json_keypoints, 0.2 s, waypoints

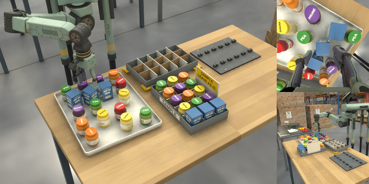R 638 22 126, 0 0 -100, -69 -73 0, 66. Base. Camera 1828 131 1009, -77 7 -63, 13 99 -4
{"arm": {"points": [638.4, 22.0, 245.6, 667.9, 53.3, 125.7, 608.9, -9.1, 125.6]}, "base": [0.0, 0.0, 0.000]}

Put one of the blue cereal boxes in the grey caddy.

{"arm": {"points": [638.4, 21.9, 215.6, 667.8, 53.3, 95.7, 608.9, -9.2, 95.6]}, "base": [0.4, 0.0, 0.000]}
